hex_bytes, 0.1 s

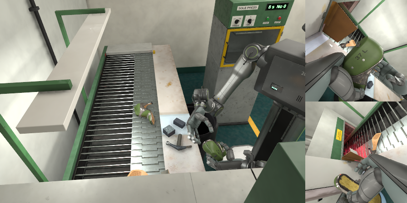R 219 755 645, 33 5 -94, -79 56 -25, 67, tips 18 13 148, 25 98 149, 4 98 149, -15 99 145, -32 101 131. L 279 820 607, -16 22 96, 81 -53 26, 56, tips 18 -17 148, 25 -89 150, 5 -93 149, -15 -89 144, -33 -87 130. Camera 1061, -2 64 77, 100 4 0

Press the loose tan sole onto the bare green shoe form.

80E8147F980E7C77A88EB80182B8008007F38008007F18028007F48007FD7D6800800800800800800800A3A800800800800800800800800800800800800800800800
